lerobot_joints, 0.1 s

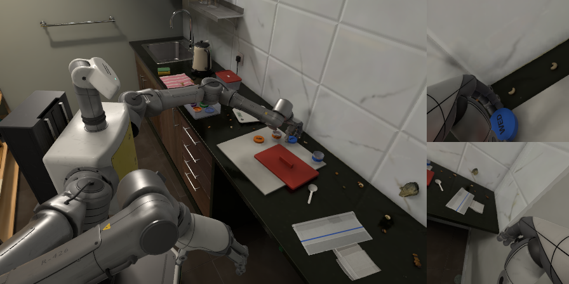R joints 76 122 -49 124 -73 70 -150, 402 -379 315, 0 0 -100, 100 0 0, 104, tips 9 -10 133, 25 112 135, 6 113 135, -11 113 131. L joints 71 55 -77 68 53 -63 76, 834 437 29, 1 1 -100, -82 -58 -1, 50, tips 13 -16 134, 26 -82 135, 7 -82 135, -11 -44 63. Torso joints 600. Base. Camera 389 -676 855, 3 79 -61, 100 0 4
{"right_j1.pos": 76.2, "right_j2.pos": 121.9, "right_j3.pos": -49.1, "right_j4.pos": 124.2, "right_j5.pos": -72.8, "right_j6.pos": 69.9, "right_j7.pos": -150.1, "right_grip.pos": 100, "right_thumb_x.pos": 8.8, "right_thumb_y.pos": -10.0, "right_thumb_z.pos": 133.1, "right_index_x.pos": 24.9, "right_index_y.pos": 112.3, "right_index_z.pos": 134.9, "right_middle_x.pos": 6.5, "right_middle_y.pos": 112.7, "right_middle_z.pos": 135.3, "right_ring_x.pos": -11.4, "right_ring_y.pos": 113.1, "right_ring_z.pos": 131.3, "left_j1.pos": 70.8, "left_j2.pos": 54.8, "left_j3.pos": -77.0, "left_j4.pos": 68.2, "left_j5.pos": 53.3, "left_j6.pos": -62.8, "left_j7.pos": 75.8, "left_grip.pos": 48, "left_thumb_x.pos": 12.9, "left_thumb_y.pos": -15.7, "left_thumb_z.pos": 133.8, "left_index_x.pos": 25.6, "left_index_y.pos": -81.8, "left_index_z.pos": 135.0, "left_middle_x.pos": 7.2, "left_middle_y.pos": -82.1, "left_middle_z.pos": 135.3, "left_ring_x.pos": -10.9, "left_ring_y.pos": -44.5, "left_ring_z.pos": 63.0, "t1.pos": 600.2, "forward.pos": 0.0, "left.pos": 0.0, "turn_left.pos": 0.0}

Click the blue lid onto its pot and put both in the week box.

{"right_j1.pos": 76.4, "right_j2.pos": 121.8, "right_j3.pos": -48.7, "right_j4.pos": 123.8, "right_j5.pos": -72.5, "right_j6.pos": 70.4, "right_j7.pos": -150.2, "right_grip.pos": 100, "right_thumb_x.pos": 8.8, "right_thumb_y.pos": -9.9, "right_thumb_z.pos": 133.1, "right_index_x.pos": 24.9, "right_index_y.pos": 112.2, "right_index_z.pos": 134.9, "right_middle_x.pos": 6.5, "right_middle_y.pos": 112.7, "right_middle_z.pos": 135.4, "right_ring_x.pos": -11.4, "right_ring_y.pos": 113.1, "right_ring_z.pos": 131.4, "left_j1.pos": 75.6, "left_j2.pos": 55.3, "left_j3.pos": -77.6, "left_j4.pos": 68.8, "left_j5.pos": 59.5, "left_j6.pos": -66.9, "left_j7.pos": 73.2, "left_grip.pos": 34, "left_thumb_x.pos": 13.9, "left_thumb_y.pos": -28.7, "left_thumb_z.pos": 132.8, "left_index_x.pos": 24.8, "left_index_y.pos": -76.2, "left_index_z.pos": 134.0, "left_middle_x.pos": 7.1, "left_middle_y.pos": -76.5, "left_middle_z.pos": 134.1, "left_ring_x.pos": -10.9, "left_ring_y.pos": -45.3, "left_ring_z.pos": 60.9, "t1.pos": 597.1, "forward.pos": 0.0, "left.pos": 0.0, "turn_left.pos": 0.0}
